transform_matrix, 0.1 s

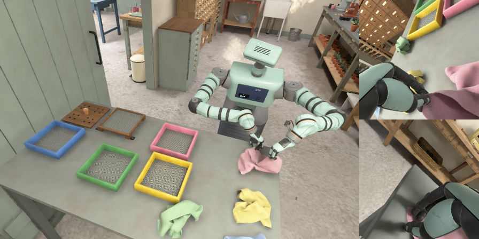R 482 77 13, 0 -3 -100, 15 99 -3, 11, tips 13 28 105, 17 52 105, 4 51 105. L 653 141 134, 0 0 -100, -71 71 0, 0, tips 16 -40 103, 17 -48 105, 4 -33 101. Base. Camera 1404 -91 858, -74 -22 -63, -32 94 4
right matrix: -0.989 0.150 -0.004 0.482 0.150 0.988 -0.032 0.077 -0.001 -0.032 -0.999 0.013; gripper: 0.011; thumb: 0.013 0.028 0.105; index: 0.017 0.052 0.105; middle: 0.004 0.051 0.105
left matrix: -0.709 -0.705 0.002 0.653 -0.705 0.709 0.000 0.141 -0.001 -0.001 -1.000 0.134; gripper: 0.000; thumb: 0.016 -0.040 0.103; index: 0.017 -0.048 0.105; middle: 0.004 -0.033 0.101
base: 0.000 0.000 0.000

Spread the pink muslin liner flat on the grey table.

right matrix: -0.998 0.064 -0.002 0.476 0.065 0.997 -0.032 0.063 0.000 -0.032 -0.999 0.012; index: 0.017 0.051 0.106; middle: 0.004 0.050 0.106
left matrix: -0.708 -0.706 -0.001 0.650 -0.706 0.708 0.006 0.141 -0.004 0.005 -1.000 0.132; thumb: 0.017 -0.067 0.087; index: 0.016 -0.027 0.095; middle: 0.004 -0.030 0.099
